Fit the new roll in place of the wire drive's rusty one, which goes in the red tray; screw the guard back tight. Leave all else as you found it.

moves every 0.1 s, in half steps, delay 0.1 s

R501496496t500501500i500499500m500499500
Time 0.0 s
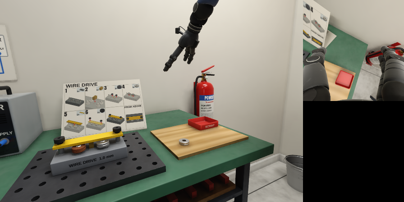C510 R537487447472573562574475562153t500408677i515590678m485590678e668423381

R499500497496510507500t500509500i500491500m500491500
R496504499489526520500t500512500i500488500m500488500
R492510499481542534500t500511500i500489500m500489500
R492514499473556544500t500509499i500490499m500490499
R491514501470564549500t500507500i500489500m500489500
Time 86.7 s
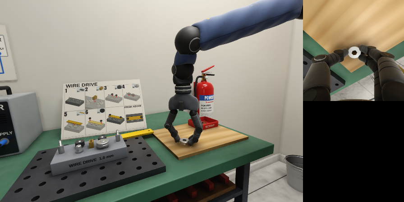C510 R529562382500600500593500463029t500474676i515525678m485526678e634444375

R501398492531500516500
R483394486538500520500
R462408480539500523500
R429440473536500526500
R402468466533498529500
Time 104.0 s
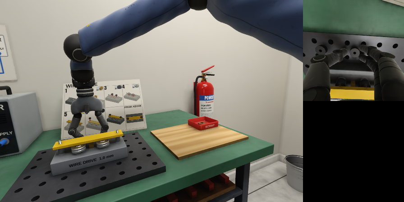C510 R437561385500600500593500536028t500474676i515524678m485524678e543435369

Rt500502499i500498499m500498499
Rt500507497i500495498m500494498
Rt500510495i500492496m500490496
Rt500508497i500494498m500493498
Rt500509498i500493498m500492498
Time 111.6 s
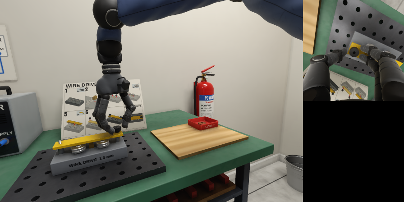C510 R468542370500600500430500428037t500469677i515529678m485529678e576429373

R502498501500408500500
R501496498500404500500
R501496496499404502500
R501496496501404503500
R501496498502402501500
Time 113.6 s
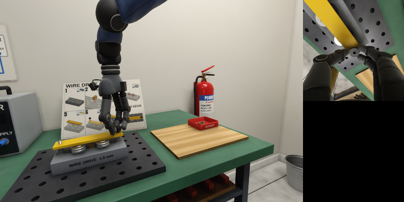C510 R467543369500600500523500597022t500477677i515522679m485521678e570407348

R501496496500496500500t500522490i500481492m500483493
Rt500518492i500484494m500486494
Rt500518492i500483494m500485495
Rt500519491m500485494
Ri500483493
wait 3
R499492497499544502500
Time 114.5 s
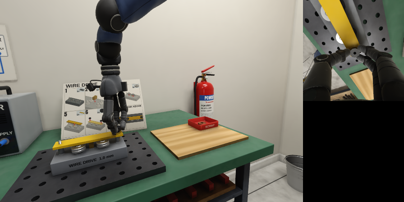C510 R467543369500600500514500599018t500480675i515520678m485520677e570406347

R499494497499586502500
R498494499500600500500t500521490i500481492m500483493
R498494499500602500500t500524488i500479491m500480492
R498494499500602500500t500527486i500477490m500478491
R500492500500602500500t500528485i500475489m500477490
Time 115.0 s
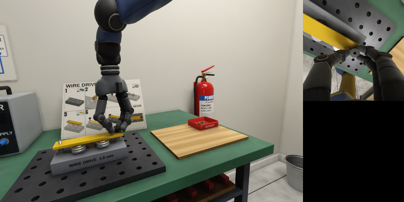C510 R467543369500600500574500567018t500480675i515520677m485520677e572412355

R500492500500602500500
R502492501500600500500
R502492501500600500500
R502492501500602500500
R504492501500602500500
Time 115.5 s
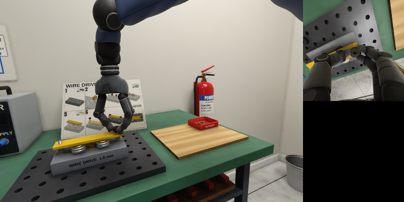C510 R466543370500600500595500470017t500481675i515520677m485519677e574421365

R504492501500602500500
R504492499500600500500
R504492499500598500500
R506492500500596500500
R507492498500596500500
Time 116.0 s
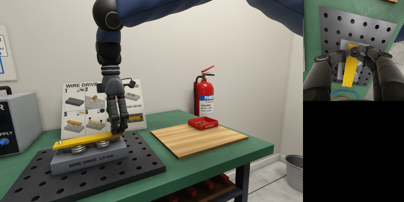C510 R467543371500600500540500408017t500481675i515520677m485519677e576427371

R505492497500596500500
R505492497500596500500
R506492496500596500500
R506492496500598500500
R506492496498596499500
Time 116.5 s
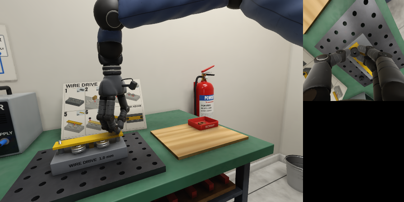C510 R468543371499600500453500412017t500481675i515520677m485519677e577434377

R504492495498596499500
R504492493500596500500
R504492493500598500500
R502492492500596500500
R502492494498592499500
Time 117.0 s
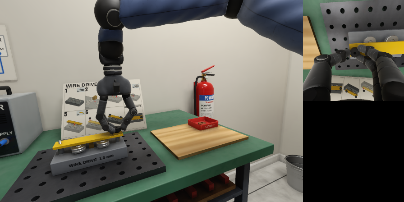C510 R468543370499600500401499483017t500481675i515520677m485519677e578440382

R500492494498590499500t500520491i500482493m500483493e494492494
R500492494500592500500t500506498i500495499m500495499e495486490
R500492494500582500500t500499500i500501500m500501500
R501490498500516500500t500498500i500502500m500502500
R500490500500444500500t500497499i500503499m500503499
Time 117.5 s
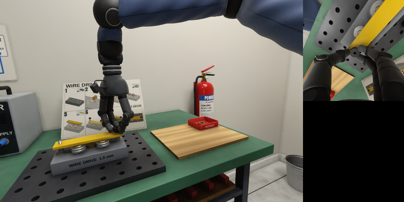C510 R468543370500600500421499562020t500479676i515521678m485521678e577440382

R500490500500410500500t500497500i500504500m500504500
R500496500500402500500t500493500i500506500m500507500
R500498500500402500500t500494501
R501498498500404500500m500504501
R503496499502404501500t500498501
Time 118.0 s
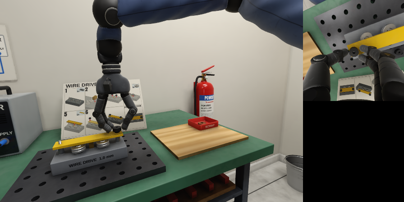C510 R467542370500600500400500494033t500472676i515527678m485527677e577435378

R501496498502402501500
R503498499500404500500
R501496498500404500500
R501496498500404500500
R501496498501402503500
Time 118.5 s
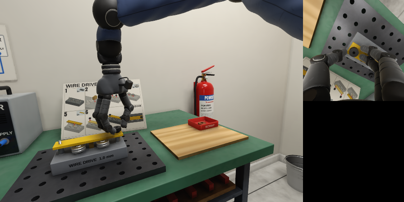C510 R468542370500600500444500417037t500470676i515529678m485529678e576429373

R501496498501402503500
R503496499500402500500
R501496498500404500500
R499496496501402503500e492474472
R501496496501400503500
